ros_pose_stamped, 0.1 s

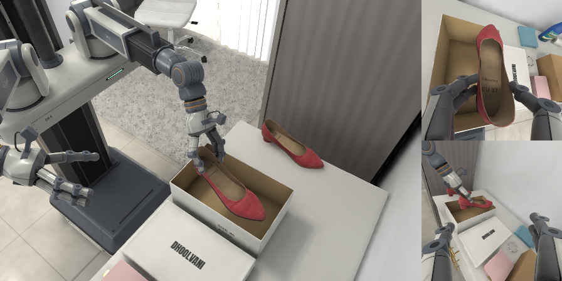R 575 -289 357, 70 59 -40, 71 -62 33, 126, tips 0 -75 146, 12 74 147, -12 74 147. L 690 -21 203, 53 -32 -79, -8 -94 33, 49, tips 0 38 145, 12 -28 146, -12 -30 146. Camera 1001 -446 891, -39 54 -75, 81 59 0
right_pose: {position: {x: 0.5749, y: -0.2887, z: 0.3571}, orientation: {x: -0.718, y: -0.428, z: -0.542, w: 0.091}}
right_gripper: {position: 0.1261}
right_thumb: {thumb_x: 0.0000, thumb_y: -0.0749, thumb_z: 0.1456}
right_index: {index_x: 0.0115, index_y: 0.0736, index_z: 0.1467}
right_middle: {middle_x: -0.0115, middle_y: 0.0736, middle_z: 0.1467}
left_pose: {position: {x: 0.6898, y: -0.0205, z: 0.2028}, orientation: {x: 0.945, y: 0.011, z: 0.276, w: 0.174}}
left_gripper: {position: 0.0492}
left_thumb: {thumb_x: 0.0000, thumb_y: 0.0377, thumb_z: 0.1451}
left_index: {index_x: 0.0115, index_y: -0.0275, index_z: 0.1460}
left_middle: {middle_x: -0.0115, middle_y: -0.0298, middle_z: 0.1463}

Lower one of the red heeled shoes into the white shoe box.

right_pose: {position: {x: 0.5747, y: -0.2883, z: 0.3572}, orientation: {x: -0.717, y: -0.428, z: -0.542, w: 0.091}}
left_pose: {position: {x: 0.6870, y: -0.0265, z: 0.2035}, orientation: {x: 0.944, y: 0.007, z: 0.277, w: 0.178}}
left_gripper: {position: 0.0345}
left_thumb: {thumb_x: 0.0000, thumb_y: 0.0049, thumb_z: 0.1351}
left_index: {index_x: 0.0115, index_y: -0.0039, index_z: 0.1380}
left_middle: {middle_x: -0.0115, middle_y: -0.0037, middle_z: 0.1383}
